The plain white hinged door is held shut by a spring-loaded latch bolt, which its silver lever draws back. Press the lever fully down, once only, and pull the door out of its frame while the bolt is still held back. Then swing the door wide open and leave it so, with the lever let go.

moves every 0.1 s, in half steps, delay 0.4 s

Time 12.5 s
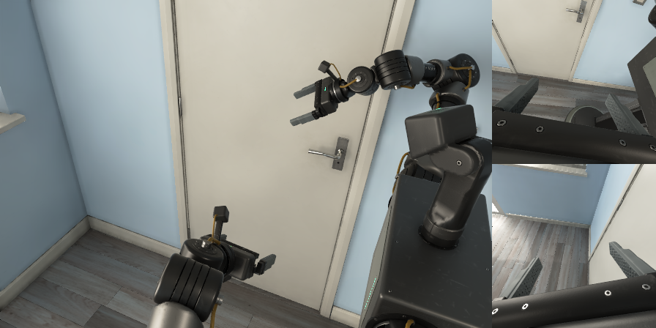C535 R541632513422556529517474595110e652601512 L507658397541556571587497452110e470652295

hold
R500502500 L500502500
R500510500e500510500 L500510500e500510500
R500520500e500522500 L500522500e500522500
R500532500e501534498 L500532500e500534500
R500540500e500542500 L500540500e500542500
R500552500e499548502 L500550500e500550500
R500556500e499552504 L500558500e501554498
R500554500e499550504 L500556500e501552498
R501548498e499546502 L500546500e501546498
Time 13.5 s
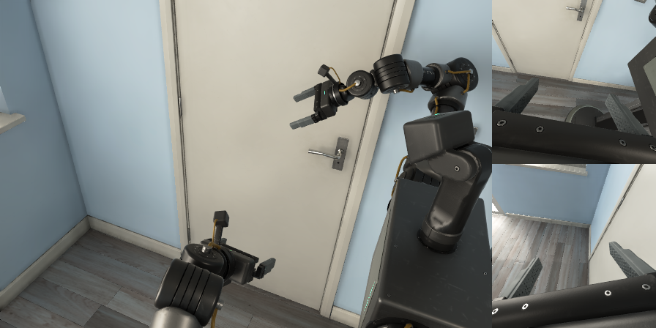C535 R541636513422556529517474595110e652605512 L507662397541557571588497452110e470655295

R501544498e500544500 L501542498e500542500
R500540500e501542498 L501540498e500540500
R500542500e500544500 L500544500e500544500
R500542500e500544500 L500542500e500544500
R500542500e500542500 L500542500e500544500
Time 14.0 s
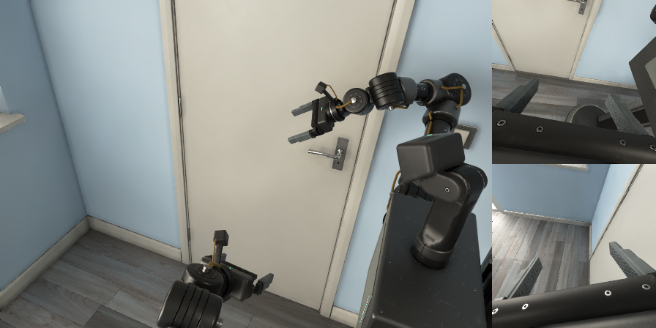C535 R541649513422556529517474595110e652617513 L507675397542556571587497452110e470668295

R500540500e501540498 L500540500e500540500
R500540500e501540498 L500540500e500540500
R500544500e500544500 L500544500e500544500
R500544500e500544500 L500544500e500544500
R500544500e500544500 L500544500e500544500
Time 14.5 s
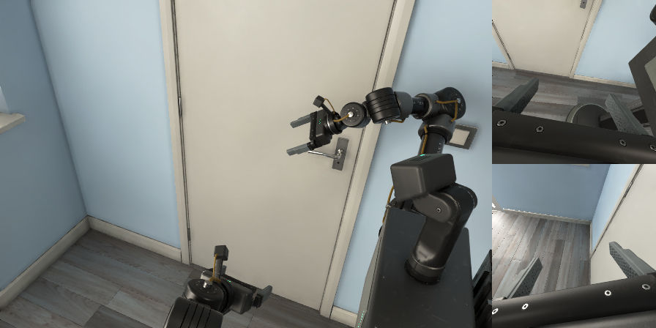C535 R541659513422556529517474595110e652628513 L507685397541556571588497452110e470678295

R500544500e500544500 L500544500e500544500
R501544498e500544500 L501544498e500546500
R501544498e500544500 L500542500e500544500
R500542500e500544500 L500542500e500542500
R500544500e500544500 L500544500e500544500
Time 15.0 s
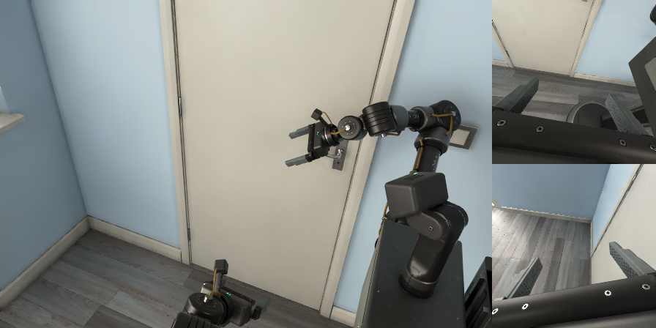C535 R541670513422556529517474595110e652638513 L507696397541556571587497452110e470689295

R500542500e500542500 L500544500e500544500
R500540500e500540500 L500540500e500542500
R500538500e498540499 L500538500e500540500
R500532500e501536496 L500532500e499534502
R500522500e502526494 L500522500e499526502
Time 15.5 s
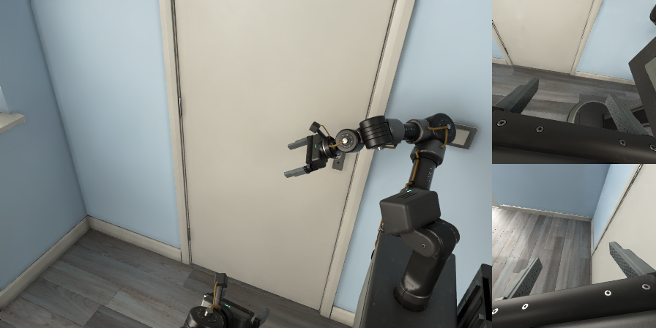C535 R541681513422556529517474595110e652649513 L507706397541556571587497452110e470700295

Re501514496
hold
hold
hold
hold
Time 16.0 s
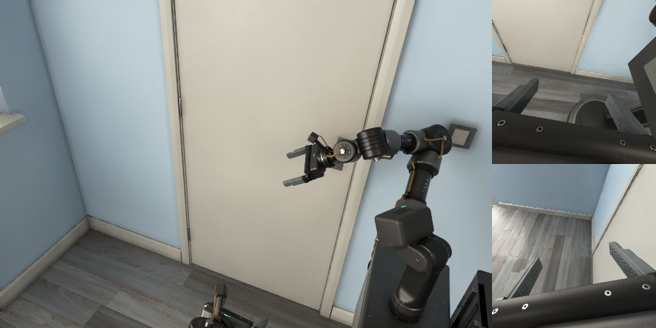C535 R541689513422556529517474595110e652658512 L506715397541557571588497452110e470708295

hold
R509498517499506492460
R521496539498514483460
R533494559497522475460
R544494570499526469460
R557494577500526467466
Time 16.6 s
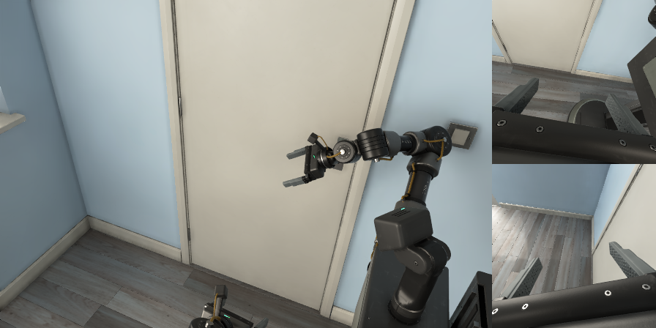C535 R541689513422556529517474595110e652659512 L507715397541557571587497452110e470709295

R569496581503526467500
R581500585505524468500e499460466
R589502587509524469500e504460462
R599504584511522473500e514472465
R600506577514520478500e521478463
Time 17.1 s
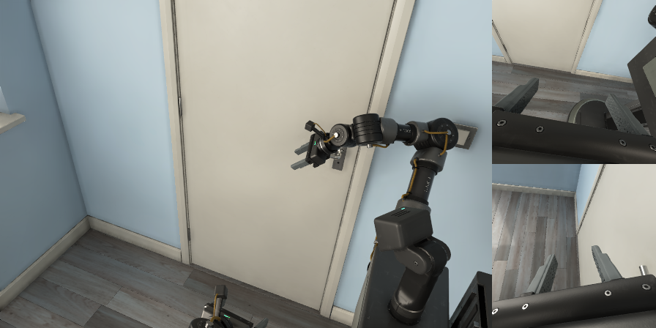C535 R551688529444572541528470591052e650648505 L506715397541556571587497452110e470709295

R589508564515516484500e525490471
R574508552513512487500e523500483
R544504529508506493500e516506495
hold
R502502501
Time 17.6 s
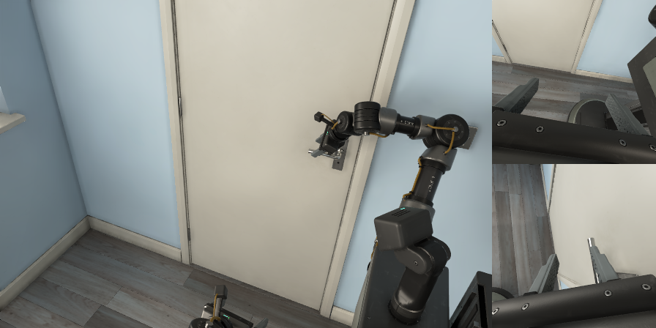C535 R573689549469578555535456583052e653640497 L507715397541556571587497452110e470709295

hold
hold
R495518514
R486538527
R481556541
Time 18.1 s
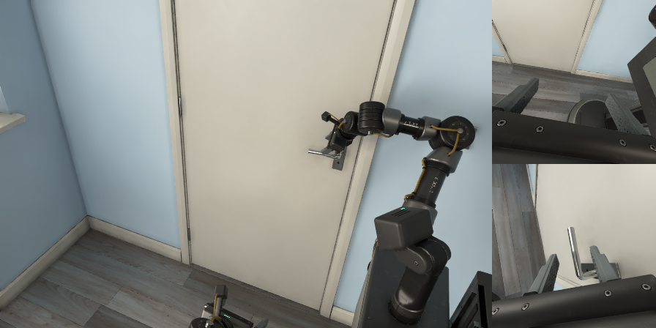C535 R581690555475577559536451579052e656641495 L507715397541556571587497452110e470709295

R478560544
R481560544
R481556541500500500486
R483548535
R488536529
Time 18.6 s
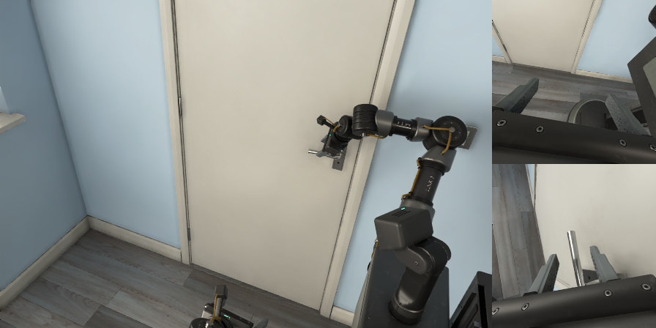C535 R578698560475577559536451579052e654644500 L507715397541557571588497452110e470709295

R493520515
hold
hold
R501498498500500500462
hold
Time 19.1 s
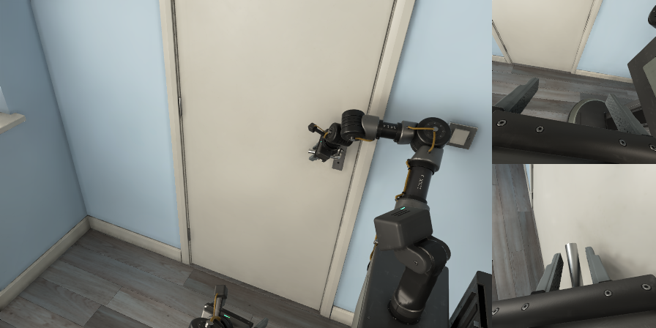C535 R574709569475577559536451579038e649651508 L506715397541557571588497452110e470709295

hold
hold
hold
hold
R501510498496500489500
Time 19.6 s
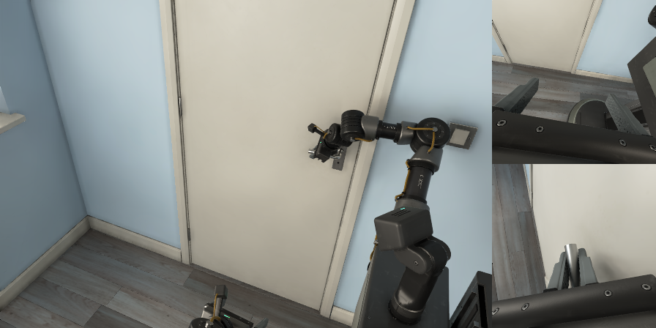C535 R574710569475577559537451579016e649651509 L507715397541557571587497452110e470709295

R505522496491500475500
R509532495486500466500
R512536494484500462500
R515536494483498464500
R518536493481498462500
R519534492482498461500
R522534492482498461500
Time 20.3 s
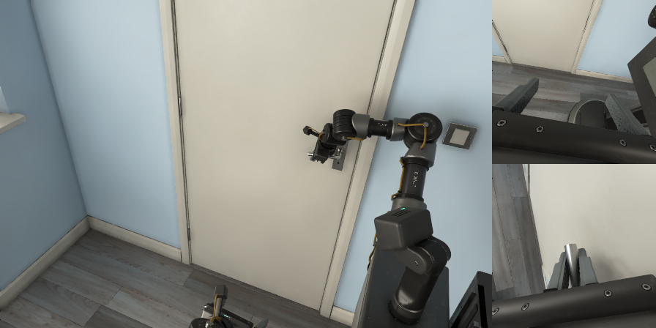C535 R575713569487582555530450581016e642647509 L506715397541556571588497452110e470709295

R523532490481500462500 L500500500
R527532488481500462500
R528530486481500462500
R530530488481498462500
R530526488483498467500
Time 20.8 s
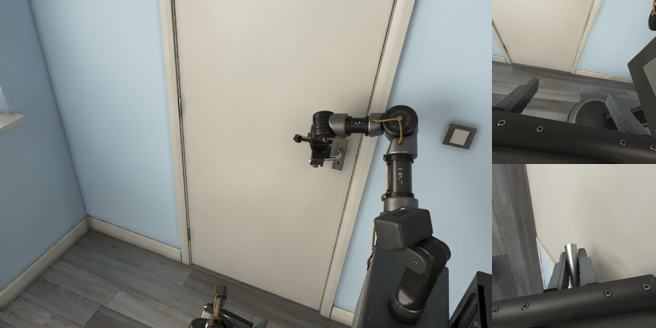C535 R579720567512589544516454587016e623641509 L506715397541556571588497452110e470709295

R525522487485500471500
R514518473488504480500
R500518454487506490500
R484518429488510496500
R473518411490514497500
